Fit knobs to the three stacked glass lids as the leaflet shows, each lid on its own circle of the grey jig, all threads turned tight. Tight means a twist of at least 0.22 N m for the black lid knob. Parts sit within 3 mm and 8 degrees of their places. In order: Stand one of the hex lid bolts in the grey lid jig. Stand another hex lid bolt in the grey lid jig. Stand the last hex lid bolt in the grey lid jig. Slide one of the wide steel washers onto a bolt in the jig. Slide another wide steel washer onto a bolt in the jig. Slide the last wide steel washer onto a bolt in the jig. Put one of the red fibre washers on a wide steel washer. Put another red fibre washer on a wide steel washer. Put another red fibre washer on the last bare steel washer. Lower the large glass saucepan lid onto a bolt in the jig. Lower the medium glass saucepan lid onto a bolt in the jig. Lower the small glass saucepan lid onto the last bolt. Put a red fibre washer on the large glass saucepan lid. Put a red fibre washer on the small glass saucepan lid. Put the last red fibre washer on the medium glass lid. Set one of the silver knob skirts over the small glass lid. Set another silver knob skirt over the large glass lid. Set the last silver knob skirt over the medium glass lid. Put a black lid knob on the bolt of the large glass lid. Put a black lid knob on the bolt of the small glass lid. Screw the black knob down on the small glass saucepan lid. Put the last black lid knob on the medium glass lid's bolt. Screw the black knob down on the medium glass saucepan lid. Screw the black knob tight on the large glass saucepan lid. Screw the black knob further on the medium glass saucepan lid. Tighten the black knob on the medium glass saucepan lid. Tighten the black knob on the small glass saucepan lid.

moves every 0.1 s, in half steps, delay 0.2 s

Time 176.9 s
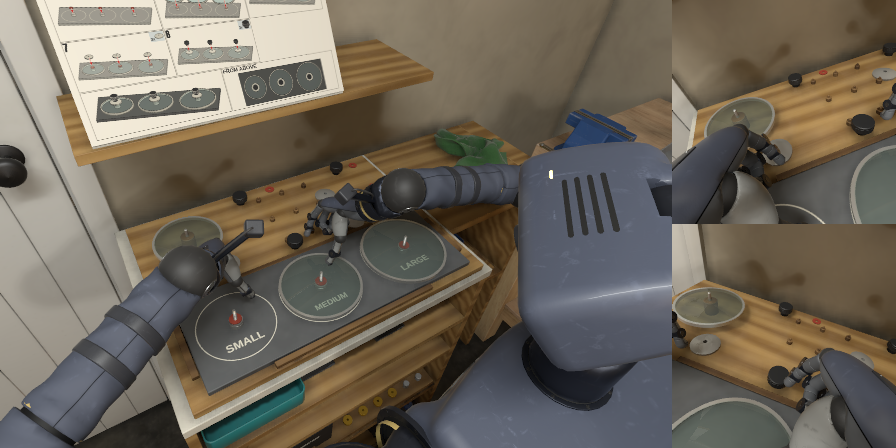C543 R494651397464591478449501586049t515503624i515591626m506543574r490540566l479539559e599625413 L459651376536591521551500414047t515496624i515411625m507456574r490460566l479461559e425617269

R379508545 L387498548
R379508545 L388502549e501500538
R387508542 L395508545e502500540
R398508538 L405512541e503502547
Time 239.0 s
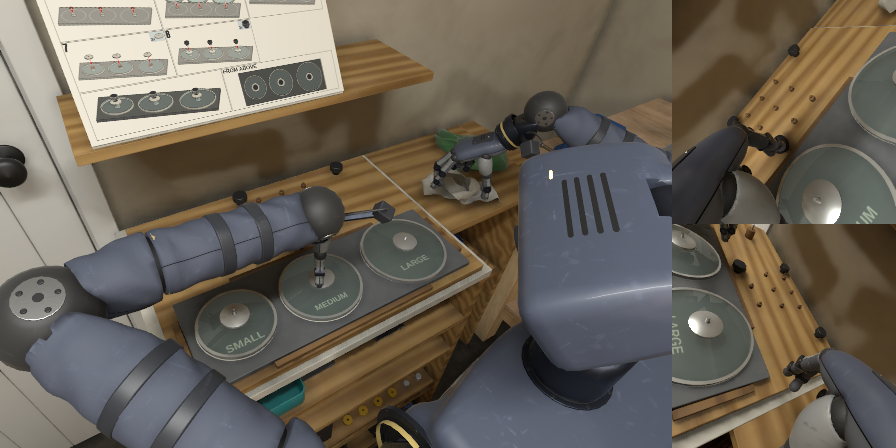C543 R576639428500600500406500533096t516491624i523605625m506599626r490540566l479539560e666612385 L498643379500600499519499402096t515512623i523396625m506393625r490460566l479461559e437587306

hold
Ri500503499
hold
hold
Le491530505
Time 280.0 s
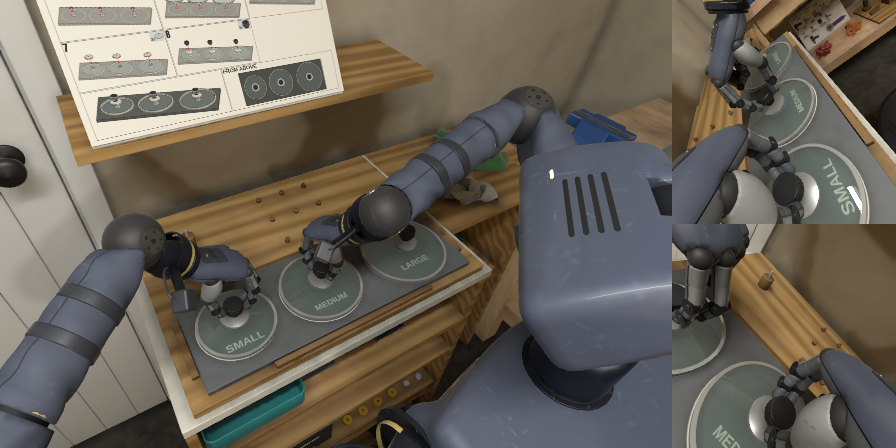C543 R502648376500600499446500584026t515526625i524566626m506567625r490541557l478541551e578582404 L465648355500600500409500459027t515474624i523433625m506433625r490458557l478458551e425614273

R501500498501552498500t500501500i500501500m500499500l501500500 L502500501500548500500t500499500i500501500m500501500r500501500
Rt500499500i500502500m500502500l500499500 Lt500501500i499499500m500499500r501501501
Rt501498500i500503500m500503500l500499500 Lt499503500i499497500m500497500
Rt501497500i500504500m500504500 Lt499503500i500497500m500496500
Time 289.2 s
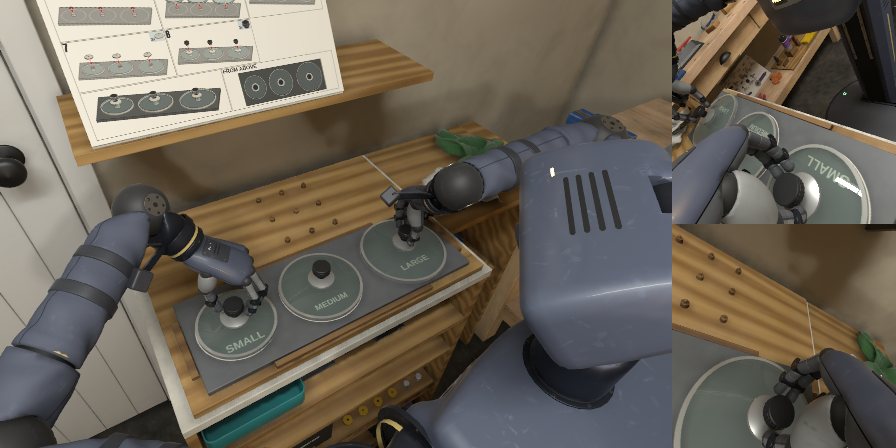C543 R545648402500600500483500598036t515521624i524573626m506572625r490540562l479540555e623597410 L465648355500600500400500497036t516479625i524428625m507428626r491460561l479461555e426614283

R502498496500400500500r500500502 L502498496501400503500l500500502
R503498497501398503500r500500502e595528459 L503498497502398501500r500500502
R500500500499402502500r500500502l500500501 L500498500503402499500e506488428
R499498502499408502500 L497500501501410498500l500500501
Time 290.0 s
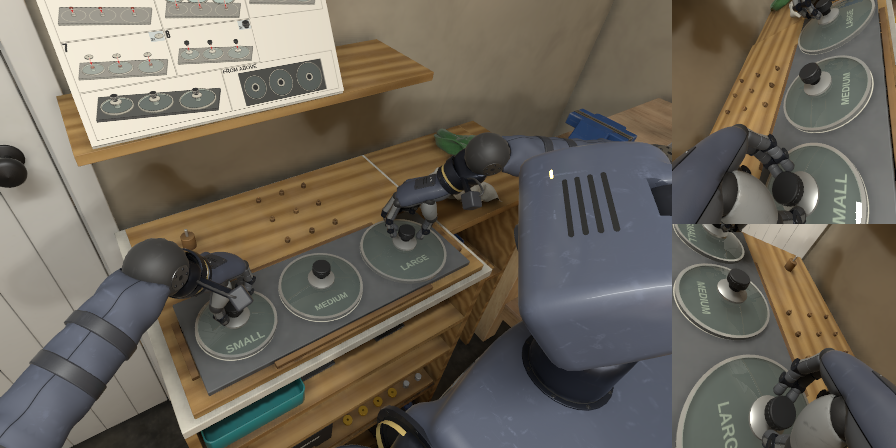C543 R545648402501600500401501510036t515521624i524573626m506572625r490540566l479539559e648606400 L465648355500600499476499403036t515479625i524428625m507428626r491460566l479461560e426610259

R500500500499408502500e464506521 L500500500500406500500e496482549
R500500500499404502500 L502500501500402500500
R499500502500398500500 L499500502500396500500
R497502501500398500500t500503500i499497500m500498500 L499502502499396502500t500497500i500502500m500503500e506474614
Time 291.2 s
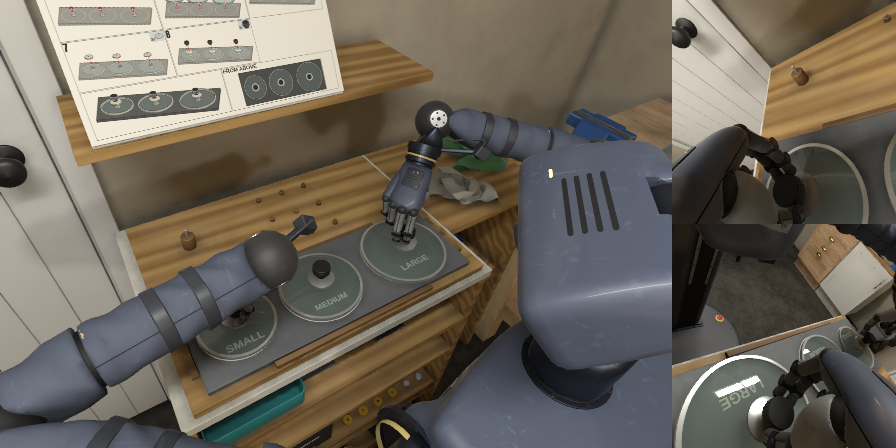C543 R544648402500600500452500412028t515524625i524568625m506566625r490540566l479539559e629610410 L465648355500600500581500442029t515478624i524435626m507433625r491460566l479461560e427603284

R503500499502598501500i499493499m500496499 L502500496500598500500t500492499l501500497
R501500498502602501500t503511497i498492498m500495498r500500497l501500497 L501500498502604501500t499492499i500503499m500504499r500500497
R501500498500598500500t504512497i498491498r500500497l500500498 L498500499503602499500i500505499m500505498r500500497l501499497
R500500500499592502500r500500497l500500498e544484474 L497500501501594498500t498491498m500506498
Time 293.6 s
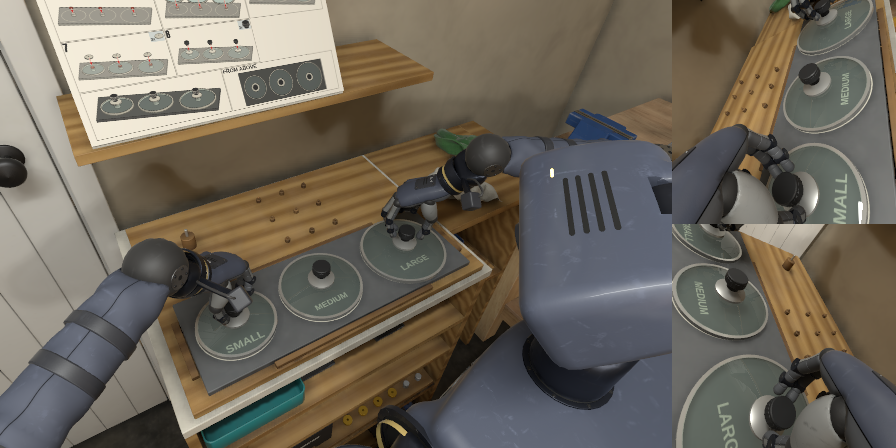C543 R545647402501600500401501512037t514521624i524573626m506572625r490540564l478540557e648606400 L465648355500600500475500403036t516479624i524428625m506428625r490459561l479460555e426609259

R500502500500408500500l500500501 L500500500500406500500r500500502l500500502
R500500500500404500500l500500501 L500498500500400500500l500500502e496476573
R497500501500400500500 L499500502500396500500r500500502
R499500502500398500500t500502500i500498500m500499501l501499501 L499500502499396502500t500499500m500502500r500500502
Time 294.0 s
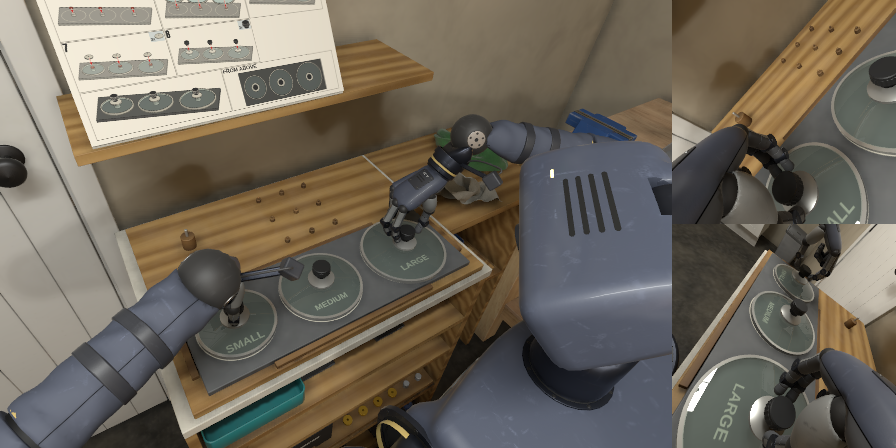C543 R545648402500600500415501448037t515521624i523573626m506573625r490540566l478540559e641607404 L465648354501600500541500409036t515479624i524428625m506428625r491460564l479461559e425606268

R500500500500424500500t500505500i500494500m500496500e439500523 L500500500499424502500t500496500i500504500m500505500
Rm500495500 Lm500505500
R501498498500494500500t500505500i500494500m500495500 Lt500499500i500504500m500505500
Rt500501500i500499500m500495500 L501500498498498499500t500502500i500504500m500505500
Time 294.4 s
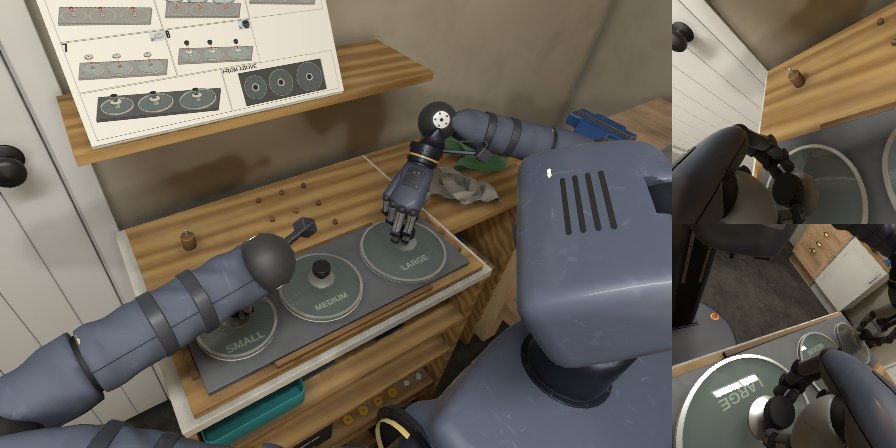C543 R544648402500600500452500412029t515524624i523569626m506569625r490540566l479539560e629608409 L465648355500600501582500442030t515477624i524431625m506432625r491460566l479461560e427603284

Rt501499500m500495500 Li500504500m500500499
Rt501502499i500497499m500500499 L502500501498502499500i500504500
R500500500501530498500t501508499i500495499m500499499r500500499l500500499 L501500498500534500500i500502500m500499500
R500500500501572498500t501511498i500494499m500498499r500500497l500500497 L501500498500574500500t501495500i499501500m500503500l500500499e492510415
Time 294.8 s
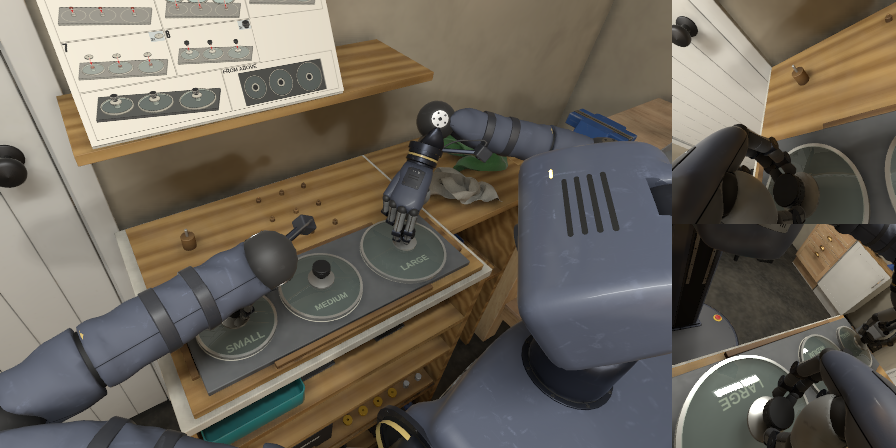C543 R544647402500600500452499412028t515523625i524567626m506566625r490540566l479539560e629608409 L465648355500600500582500443030t515479624i524434625m506433625r491460566l479461560e427603284

R503500499502598501500t501511498m500496499 L501500498500598500500t501491499i499502499m500506499r499500497l500500497
R503500499502602501500i499493499m500495499r500500497l501500497 L501498498500604500500t501489498i499504499m500506498l501500497
R501500498499598502500t503511497i498493498m500495498r500500497 L500500500502600501500i499506498r500500497
R500500500499592502500r500500497l501501498e544488474 L500500500503594499500t499491498r500500497l501499498
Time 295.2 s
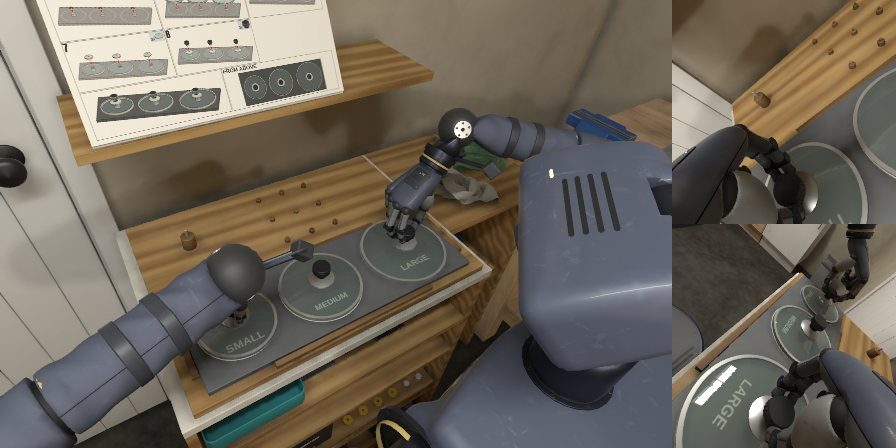C543 R545648402501600500410501457025t513526624i524567626m506566625r490540563l479539556e642607404 L465648355500600499532499405026t516476624i523434625m506435625r490460563l479461557e426606266

R500500500502586501500t504512497i499493498r500500497l500500498 L500498500503590499500l501500498
R500500500502582501500r500500497l500500498 L498498499501586498500r500500497l500500498
R501500498500582500500m500496499l500500498 L497500501501584498500r500500497l500500498
R501500498500586500500e480476511 L499500502501586498500
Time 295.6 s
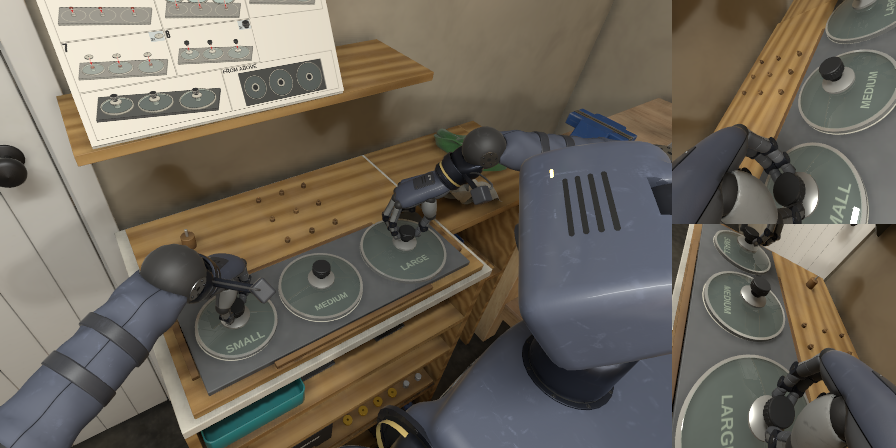C543 R545648402500600500402500520025t514526624i524566626m506566625r490539559l479539554e648605400 L465648355499600499467499406026t516476624i523434625m506435625r490460560l479460555e426609260

R500500500500592500500r500501498l500501499 L500500500500592500500r500499497l500499498e495502546
R500500500500600500500 L500500500500600500500
R500500500501604498500 L500498500500604500500
R498500499501604498500t502510498r499501499l500501499 L499500502501606498500t499492498i500505499m500504499r500499499l500499499
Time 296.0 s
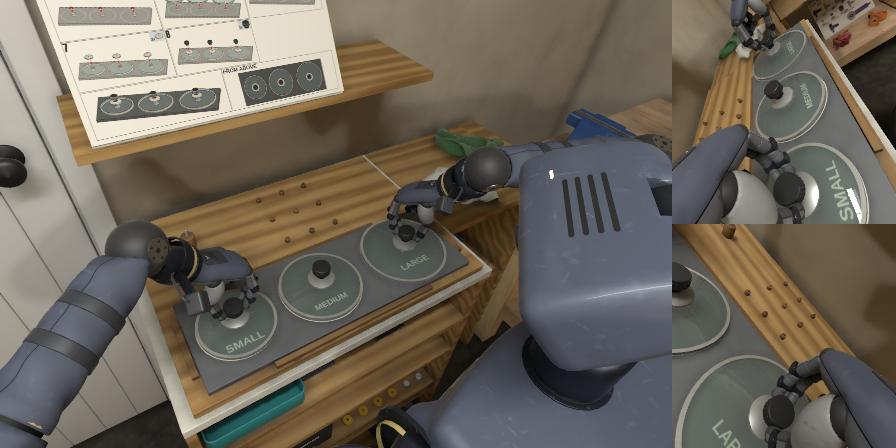C543 R545648402499600499436500577025t514526624i524566626m506566625r491540557l479540552e640600404 L465648355499600499415499447026t515476624i523434625m506435625r490459557l478459552e425611269

R498498499501576498500t501505499i499497499m500498499 L500500500501576498500t500496499i500502499m500502499
R500498500501536498500t500499500i500501500m500501500r500500501l500499500 L500500500500534500500t500501500i500499500m500499500r500500501l500500501
Rt501499500i500502500m500502500r501499501l500499501 Lt500502500i500498500m500498500r500501501l500501501e501494507
R501500498t501498500i500503500m500503500 Lt500503500i500497500m500497500
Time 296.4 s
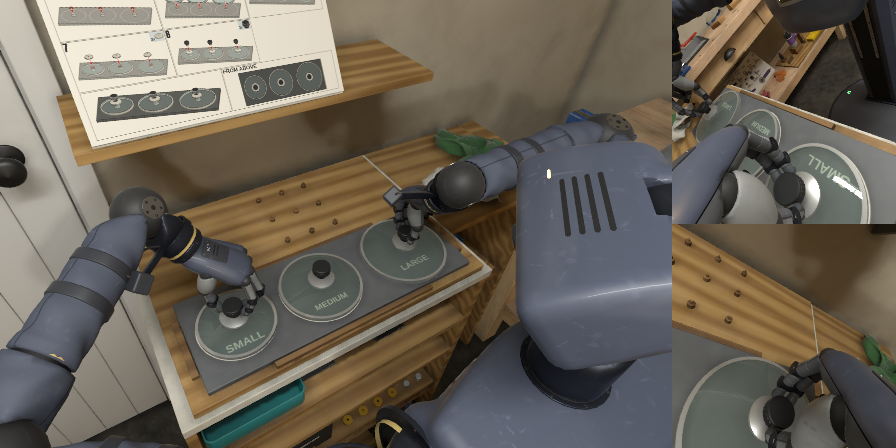C543 R544648402499600500483500598026t513525624i524566626m506566625r490541556l478541551e625596409 L465648355501600500400501497027t516476624i524434625m506435625r490458556l478459551e426613282

Rt501497500i500504500m500504500 Lt500503500i500497500m500497500
Rt500497500
Rt500499500i500504500m500503500r500500502l501500502 L500500500t499500500i500498500m500496500r500500503l501501502
Ri500502500r499500504l501498503 Lt500499500i500498500l501501504
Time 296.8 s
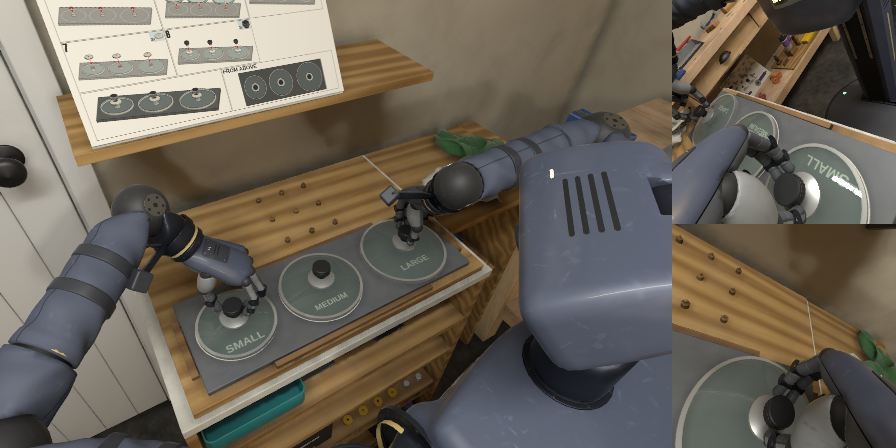C543 R545648402500600500484500599034t514522624i524571626m506570625r491540558l478540552e623595409 L465648355500600500400500498034t515480624i524430625m506431625r490459558l478459552e426612282

Rt501500500r499499504l500499505
Rr499501504 Lr499499504
Rr500501503l500500503 Lr500500504l500500502
Rr500501503 Lr500499503
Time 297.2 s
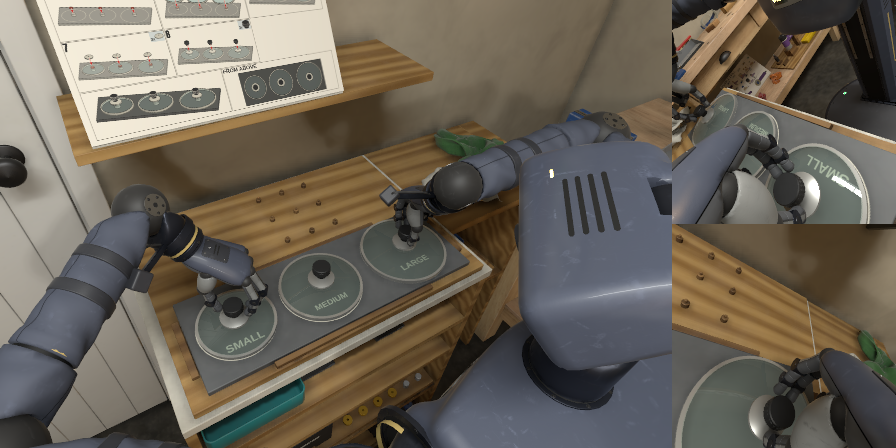C543 R545648402500600500484500599036t515521624i524573626m506572625r490539562l478539556e623595409 L465648355500600500400500498036t515479624i524428625m506428625r490459561l479461556e426612282

R500500500500494500500r500500502l501500502 L500500500500496500500r500500502l500500502
R500500500500460500500r500500502e542508488 L500500500500462500500
R500500500500420500500 L500500500500420500500r500501501l500500501
R503498499500400500500 L502498496500400500500r500501501
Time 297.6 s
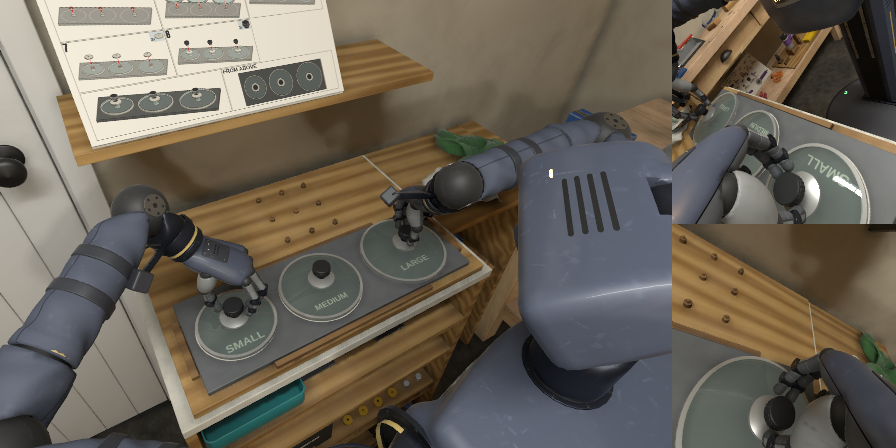C543 R544648402500600499473501596036t515521624i524573626m506572625r490540565l479539559e626596409 L465648355500600500401500487036t515479624i524428625m506428625r490459565l478461559e426612280

R503498497502398501500e596530462 L502496496502398501500l501500501e500488417
R502498501501404503500 L500498500502402501500
R499500502499410502500 L499500502501410498500
R499500502499414502500 L500500500501416498500
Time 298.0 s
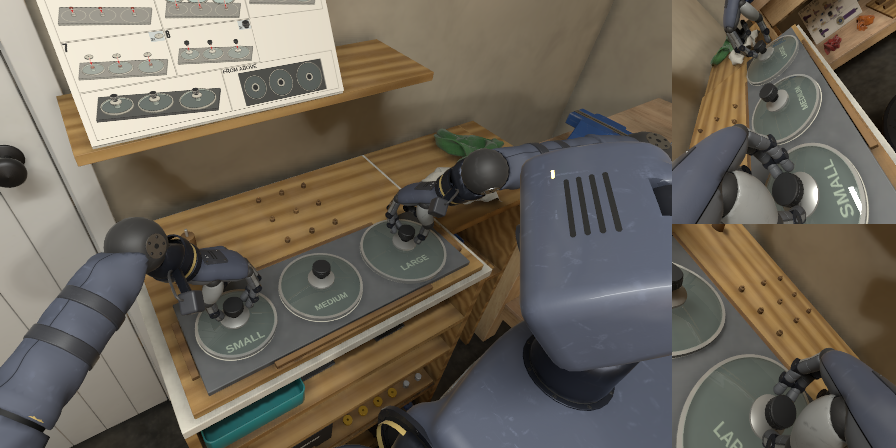C543 R545648401501600500416501554036t515521624i524573626m506572625r490540566l479539560e645602402 L465648355499600500435499424036t515479624i524428625m506428625r490460566l479461560e426610263

R499500502499416502500 L500500500500416500500
R499498502499416502500 L500500500500414500500
R499500502499414502500 L500500500500410500500e497482521
R499500502499408502500 L500500500500406500500
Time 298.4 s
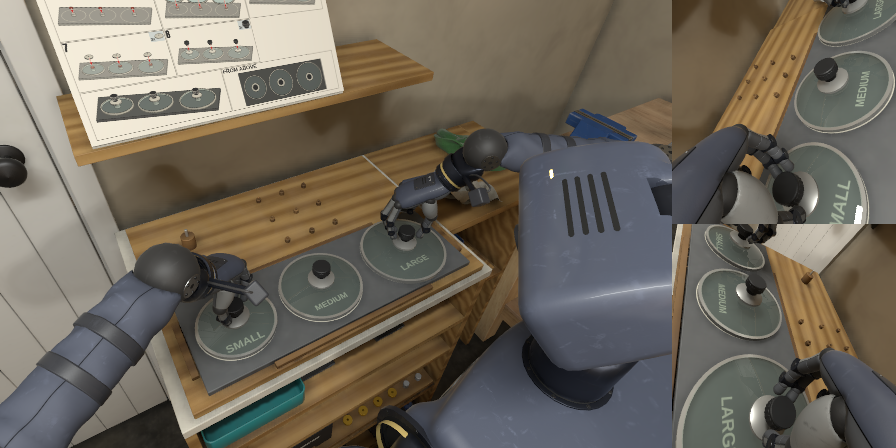C543 R545648402501600500400501494036t515521624i524573626m506572625r490540566l479539560e647606401 L465648355500600499492499400036t515479624i524428625m506428625r490460566l479461560e426609260

R500500500500404500500e448506529 L499498502500402500500
R500500500500400500500 L499498502500396500500
R500500500500398500500t500502500i499496499m500498500e424500532 L499500502499396502500t500498500i500502500m500502500
R500502500498430499500t500504500i499494499m500496500 L500502500499428502500t500496500i500504500m500504500
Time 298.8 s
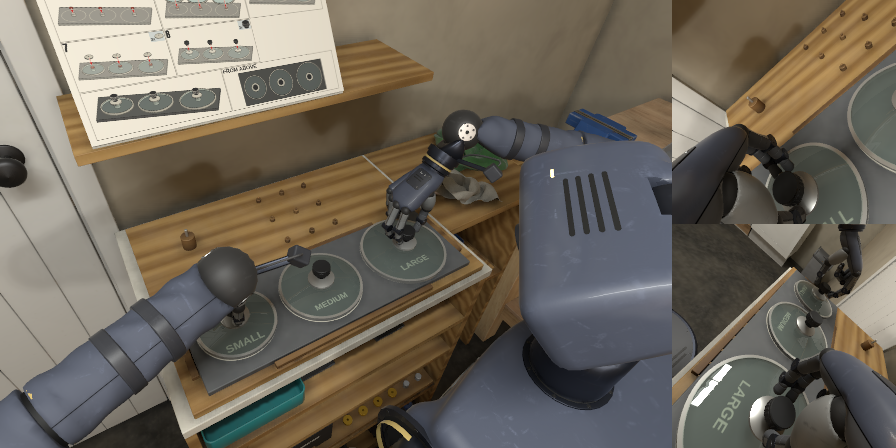C543 R545647402500600500427500432036t515521624i524573626m506572625r490540566l479539560e637607407 L465648355501600500559500420036t515479624i524428625m506428625r490460566l479461560e426604273

R499500502500472500500t500504500i500495500m500496500 L500500500i500504500m500504500
R501498498500494500500t500504500i500496500m500496500 L502498496497494501500t500501500i500504500m500504500
Rt500499500i500502500m500496500 Li500504500m500504500
Rm500495500 Li500499500m500505500
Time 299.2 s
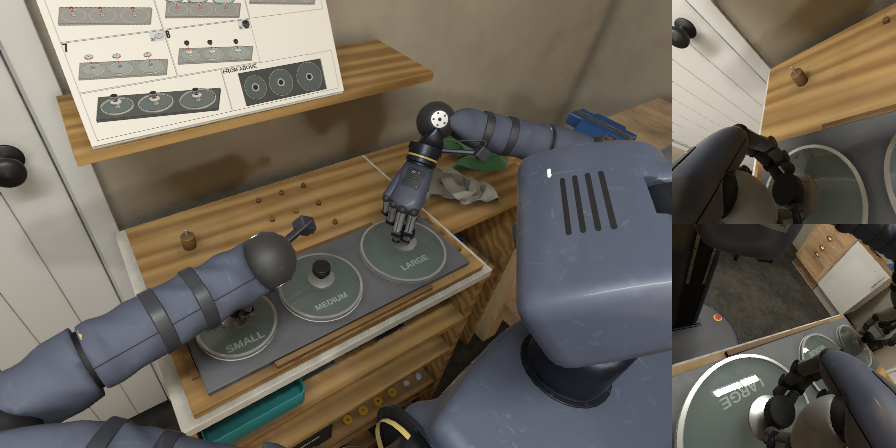C543 R545648402500600500452500412029t515524624i524568625m506568625r490540566l479539560e629607409 L465648355500600501582500442030t515476624i524432625m506432625r490460566l479461560e427602283

R500500500501504498500t500504500i500498500m500499500 L499502502500504500500t500497500i500501500m500501500
R500500500501536498500t501509499i500494500m500499499r500500498l500501498 L500502500500536500500t500493499i500502499m500501499r500499498l500500498
R500500500502576501500t501507499i500496500m500500499r500500497l500500497 L501502498498576499500t500494499i500502499r500500497e492514415
R503500499502596501500t501507499i499496500m500497499r500500497 L501500498500598500500t500494499i500503499m500503499r500500497l500500497
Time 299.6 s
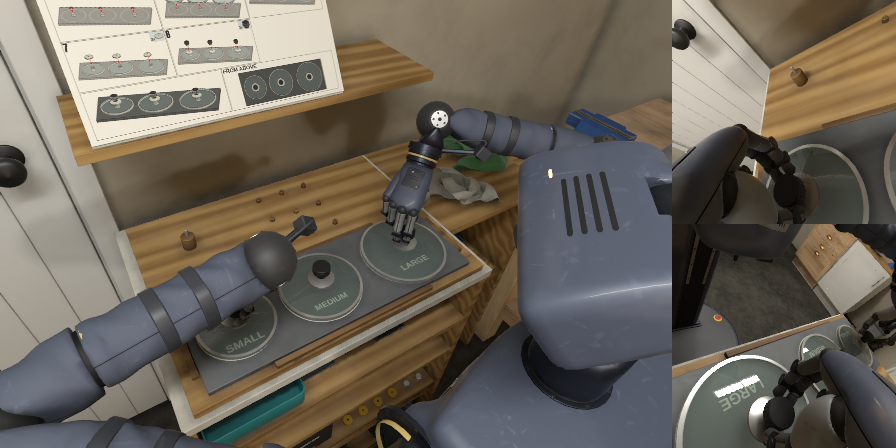C543 R544648402501600500444500417027t514525625i524567625m506567626r490540566l479539559e631607409 L465648355500600500575500434028t516477624i524433625m506434625r490460565l479461559e426603281

R503500499500598500500t502508499i499495499m500496499r500500497l500500498 L501500498500602500500t500494499i499504500m500504499r500500497
R500500500499594502500t502509498m500495498r500500497l501501498e553488469 L500500500501596498500t500493499r500500497l500500498
R500500500501590503500t503510497i499494498m500495498r500500497l501501498 L500500500501592498500t499492499i499506499m500505499r500500497l501499498
R500500500502586501500t503511497r500500497l501501498 L500500500503588499500t499491498r500500497l501499498
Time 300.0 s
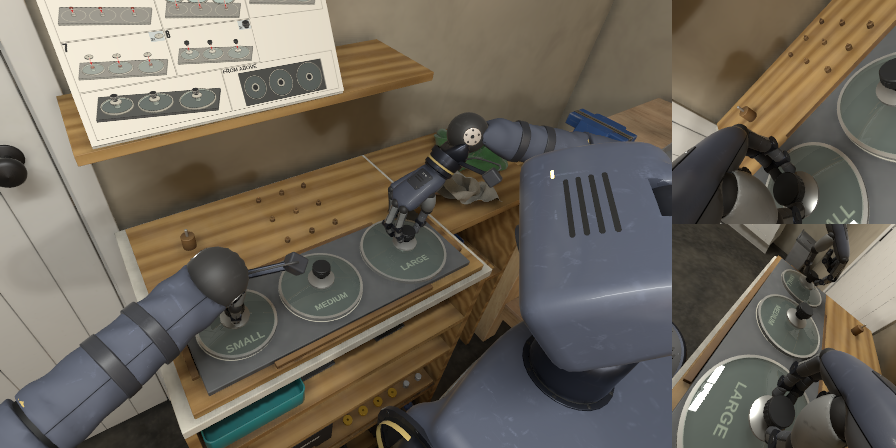C543 R545648402501600500404501473026t514525625i524567626m506567625r490540562l479540556e645606402 L465648355500600499514499401027t516476624i524433625m506434625r490460562l479460556e426607263

R500500500500582500500t502512497i499494498m500495498l500500498 L500500500503584499500t499490498m500505498l500499498
R500500500500582500500r500501497l500500498 L498500499501584498500t500490498r500499497l500500498e499500508
R501500498500586500500l500500498 L498500499500586500500l500500498
R501500498500592500500l500501498 L500500500500592500500l500499498
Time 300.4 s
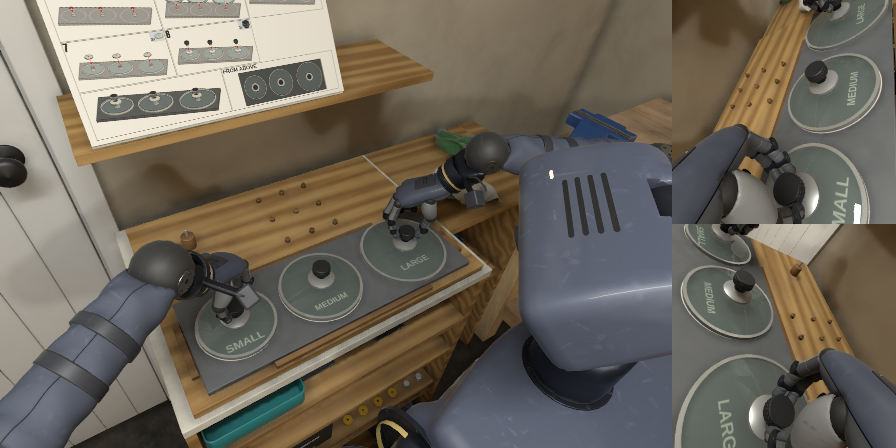C543 R545648402500600500404500527026t514526624i524567625m506566625r490540559l479540553e648604400 L465648355500600500460500408026t515475624i524433625m506434625r490460559l479459554e426609259

R498500499500596500500e432466531 L500500500500596500500
R498500499500600500500t503511498i499493499r499501499l500501499 L499500502500600500500t500492498m500504499r499499499l500499499
R500498500501604498500 L500500500500604500500t500491498
R500498500501580498500t501505499i499497499m500498499 L500500500500580500500t500496499i500503499m500502499
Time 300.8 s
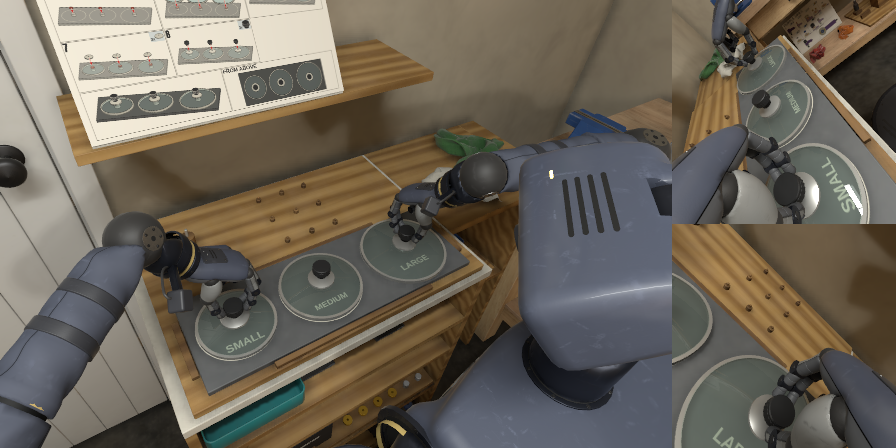C543 R545648402499600500450500586026t514526624i524567625m507566625r490541557l478541551e635598406 L465648355500600500407500463026t516475624i524433625m506434625r490459557l478458551e425611273

R498500499501538498500t499500500i500500499m500501500r501499501 L499500502500540500500t499500500i500499500m500500499r501501501
R501500498501512498500t500499500i500502500m500502500 L500500500t500502500i500498500m500498500
Rt500498500i500503500m500503500 Lt499503500i500498500m500497500
R500500500498476499500t500497500i500504500m500503500e523502493 L500486500500476500500t500503500i500497500m500496500e501486478
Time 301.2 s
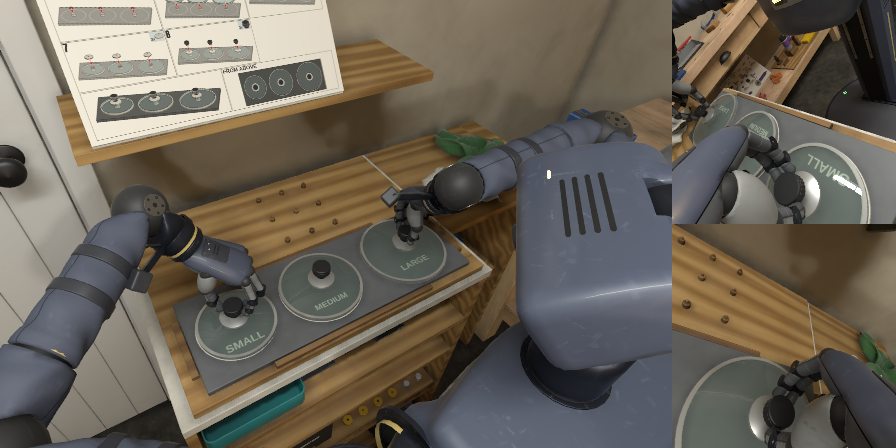C543 R545648402499600501484499599029t514524624i524568625m507568625r491541557l478541551e623595409 L465648355500600500400500499029t516477624i524432625m506433625r491459557l478458551e426612283

R500500500498438499500 L500462500500440500500i500497500e497476453
R503498499500414500500 L511452505500418500500t500501500i500497500m500497500r499500503l500500503e497478442
R503498499500408500500t501500500m500501500r500499502l500499501 L529464513500416500500r499501504l500502505e500480452
R500500500500412500500t501500500m500502500r500498503l500499503 L543480526500422500500r500500507l500501503
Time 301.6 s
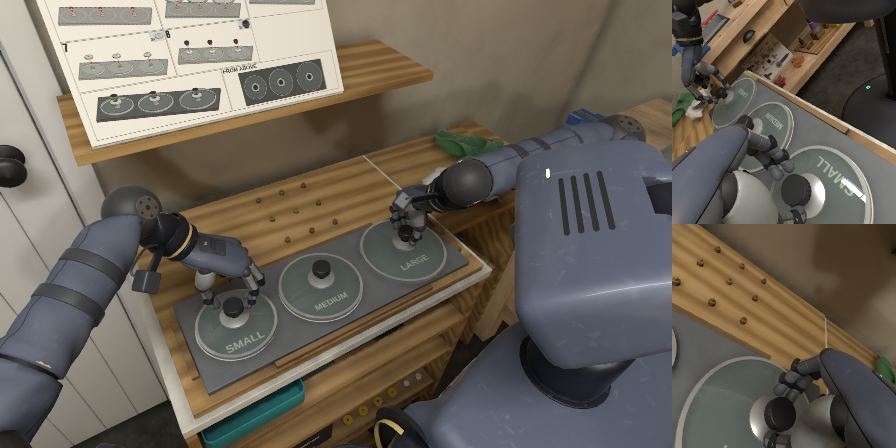C543 R544648402500600500457500590035t513521624i524572625m507571625r491541557l478541551e630596408 L465643355500600500404500471035t516479624i524429625m506429625r491459557l478458551e425609278

R499502502499416502500r499500505l500499503 L553494534500426500500t499500500r500500505l501502504
R499500502499422502500r499500504l501498504 L564498539500428500500
R502498501499428502500l501499505e526510485 L570500540500430500500r500500502l501501503
R500500500499432502500t501500500r500500502 L572500541503432499500l500500502
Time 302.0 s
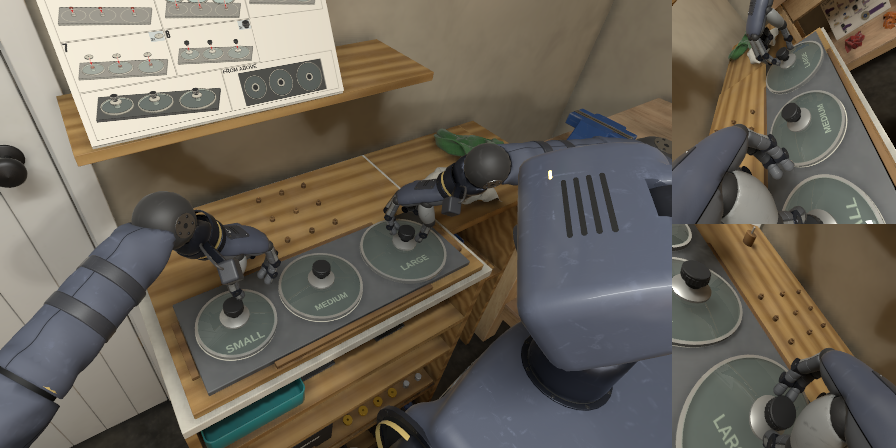C543 R545648402501600500409501541036t514521624i524572625m507572625r490540562l478540555e647603401 L477640362499600499441499419037t515479624i524427625m506428625r490460565l479461557e426603274

R499500502499436502500r500500502l500500503 L568500539503430499500
R500500500499434502500r500500502 L564500537500426500500l500500501
R500500500500430500500r500500502 L560500538500420500500
R500500500500424500500 L556502536502414501500
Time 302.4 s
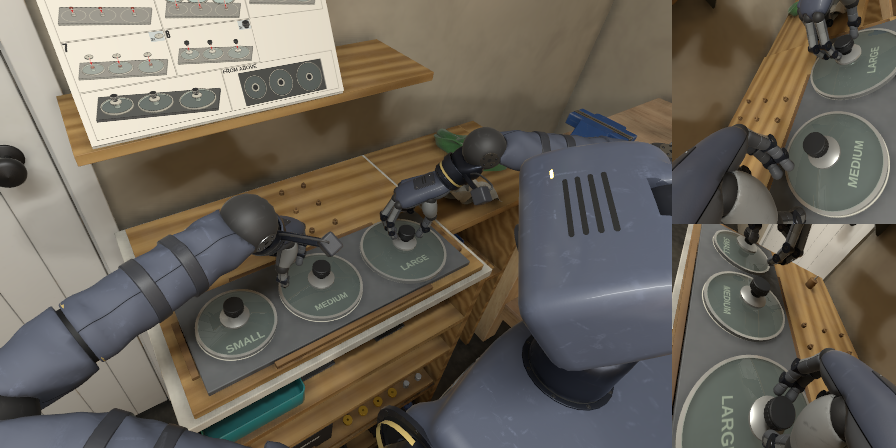C543 R545648402500600500400500493036t515521624i524572625m507573625r490540565l479539559e647605400 L491640370500600499488499401037t515479624i524427625m506428625r490460566l479461559e429594290

R500500500500416500500e454502525 L545510527502410501500
R500500500500410500500 L531520518500406500500
R500500500500408500500 L516536509500406500500
R498502499500416500500t500505500i500495500m500496500 L505544502500414500500t500495500i500505500m500504500
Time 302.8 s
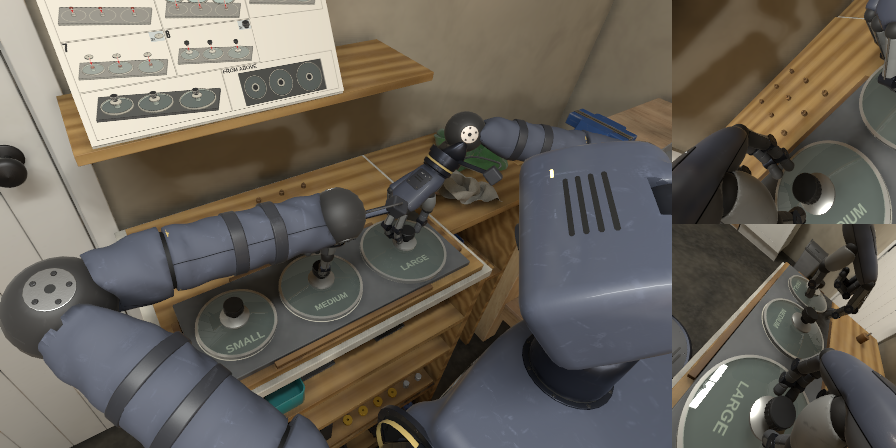C543 R545648402500600500422500437036t515521624i524572625m507573625r490540566l479539559e638606406 L501642376500600500551500414037t515479624i524427625m506428625r490460566l479461559e443586315

R497500501500450500500 L500530500500448500500
Rt500505500i500495500m500496500 Lt500495500i500505500m500504500
R501498498500498500500t500499500i499500500m500496500 Lt500499500i500505500m500504500
R501500498m500496500 Li500501500m500499500
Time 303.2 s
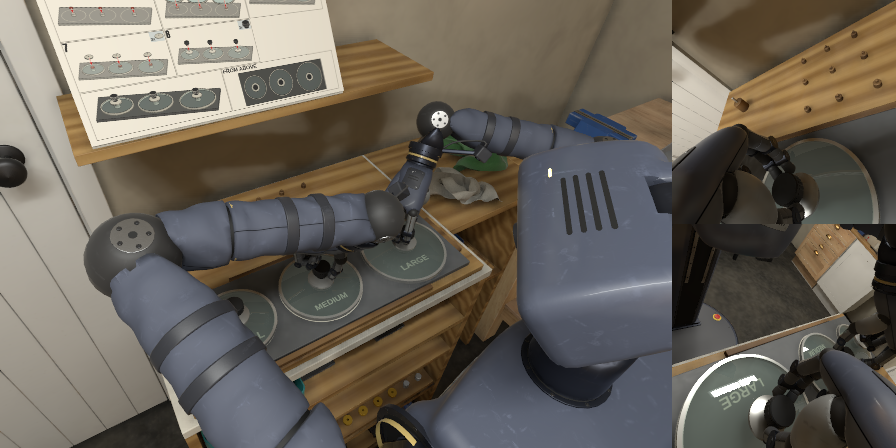C543 R544648402500600500452500412029t515525625i524568625m507569625r490540566l479539559e629607409 L502648377500600500581500441029t515476624i524432626m506431625r490460566l479461559e451587325

Rt500503499i500499500m499500500 Lt500495499i499502499m500501499
R500500500500510500500t500509498i500496499m500500499r500501499e511492496 L500500500500510500500t501490498i499503499m500503499r500500497l500500498
R500500500501548498500t500511498i500495499m500498499r500500497l501500497e540490485 L500500500500552500500t501493498i499503499m500503499l501500497e466504463
R501500498501584498500t501508499i499496499 L498500499500592500500t500495499m500502500r500500497
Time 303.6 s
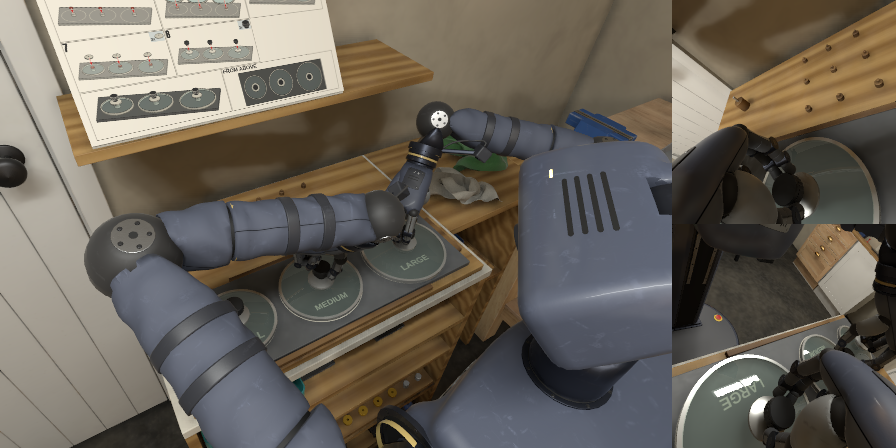C543 R545648402500600500450499413028t515525624i524568625m506568625r490540566l479539559e630607409 L502648377500600500579500439028t515475624i524433625m506431625r490460565l479461559e450587325

R501498498502600501500t502508499i499496499m500496499r500500497 L499498497500612500500t499495499i500503499m500503499r500500497l501500498e428526411
R500498500502600501500t503509498i499495499r500500497l500500497 L499500497500614500500t498494499i500504499l500500498
R500500500499590502500t503510498m499495499r500500497 L500500500501606498500t498492498m500504499r500500497l500500498
R500500500499580502500t502511497i499494499m499494498r500500497l500501498 L500500500501598498500t499491498i499505499r500500497l500500498e465522436
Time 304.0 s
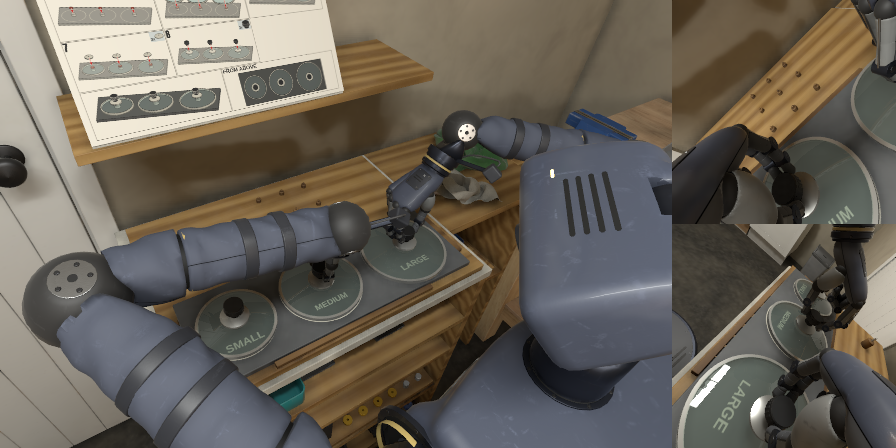C543 R545648402501600500407501463027t514526624i524567625m507568625r490540562l479539556e644606403 L502648376499600499517499401026t516474624i524433625m506432625r491460561l479461556e437592309

R500498500500574500500t502509498i499495499m500495499r500501497l501501498e519488487 L499500502501590498500t499490498m500504499l500499498
R500500500500574500500t502507499i499496499m500497499l500501498 L497498501503586499500m500505499r499499498l500499498
R500500500500576500500 L497498501501584498500l500499498
R500500500500578500500t502508498r499501499l500501499 L499500502501582498500
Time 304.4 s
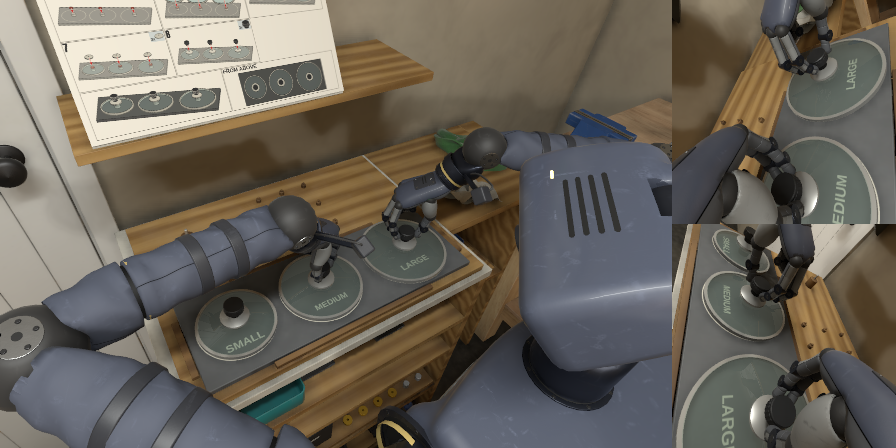C543 R545648402500600500402500519027t515526624i524567625m506568625r490540558l479540553e648604400 L502648376499600499452499413026t516473624i523434625m506432625r490460558l479460553e432597300

R500500500500582500500t502510498i499495499m500495499r499501499l500501499e463476519 L501500503501586498500t498490498i500506499r500499499l500499499e506566531
R500500500500592500500t502511497i499494499m500495498r500501499 L501500503501596498500
R497500501500598500500r500501499l500501499e413460533 L500500500498604499500
R499500502500602500500r500501499 L500500500498610499500i499504499m500505498r500499499l500499499
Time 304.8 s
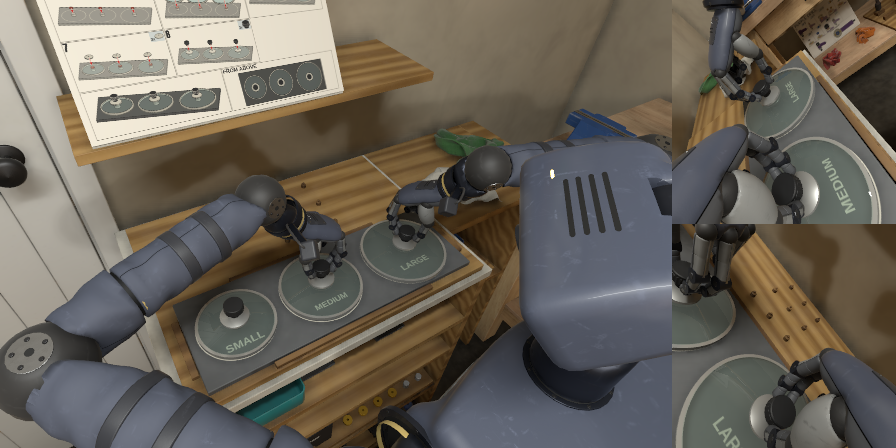C543 R545648402500600500431500572026t515526624i524567625m506568625r490541557l478541552e641599403 L502648376499600500409499459025t516474624i524434625m506432625r490459557l478459551e433608306

R500500500500590500500t501507499i500497499m500497499 L502500501499598497500t499494499i499503500m500503499
R500498500501552498500t500501500i500499500m500499500r500499500l500499500 L502500501499556497500t500499500i500501500m500501500r500501500l500501500
R500498500501518498500t500499500i500502500m500502500r500499501 L502500501500520500500t500501500i500499500m500499500r500501501l500501501
Rt501498500i500503500m500503500 Lt500502500i500497500m500497500
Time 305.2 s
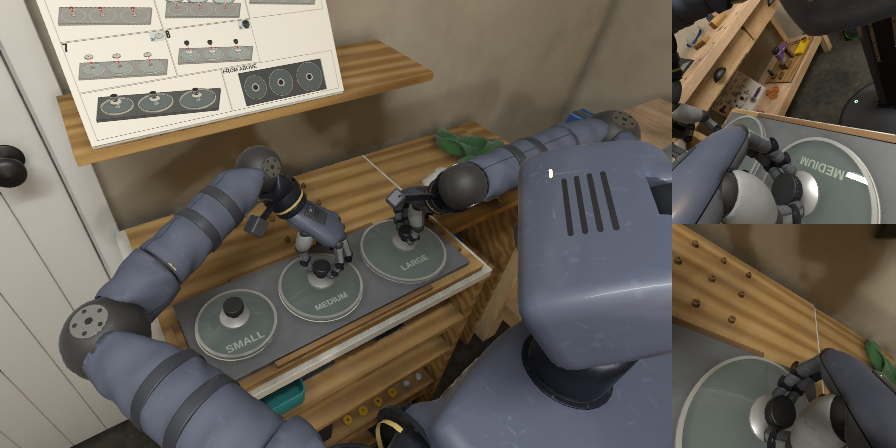C543 R545648402499600500481500598027t515525624i524567625m506567625r490542556l478542551e626594408 L502648376501600500402501519026t516474625i524434626m506432625r490458556l478458551e439613317

Rt501497500i500504500m500504500 Lt499503500i500496500m500496500
Ri500504500 Lt499504500i500496500
Rr500500502l501500501 Lm500498500
Rm500501500r500499504l501499503 Lt500501500i500498500r500500502l500500502
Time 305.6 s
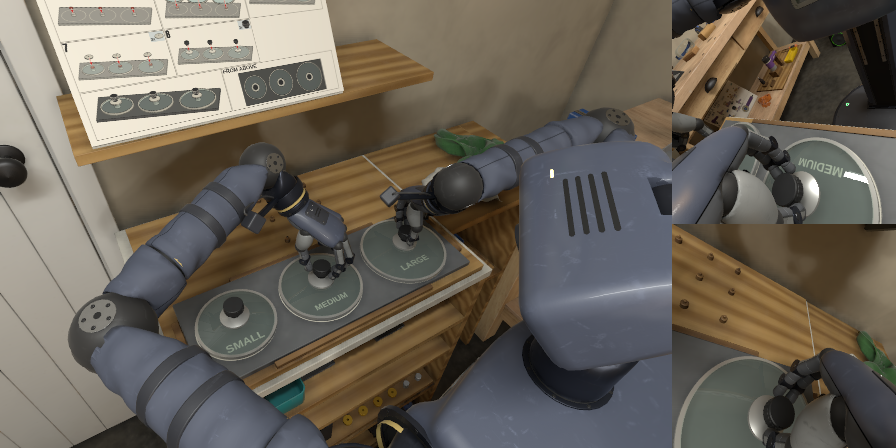C543 R545648402500600500484500599035t515522625i524571626m506572625r490541557l478541551e623593409 L502648377500600500403500523034t516478625i524430626m506428625r490459557l478459552e440613319

Lr500501506l500500503
Rr500501504l500499505 Ll501501503
Rr500501504l500499504 Ll502503504
Rr500500504l500499504 Lr500500502l501502503
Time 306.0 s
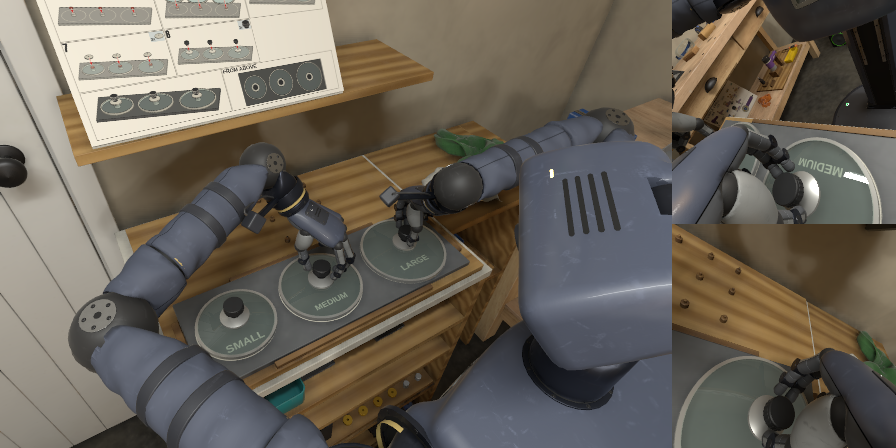C543 R545648402500600500484500599036t515521625i524573626m506572625r490541561l479540555e623593409 L502648377500600500403500523036t516479625i524428626m506428625r490460562l478459555e440613319

Rr500499503l500500502 Lr500500502l501501503
Rl501500502 Lr500500502
Lr500500502
R500500500500476500500e527502493 L500500500500474500500l500499501
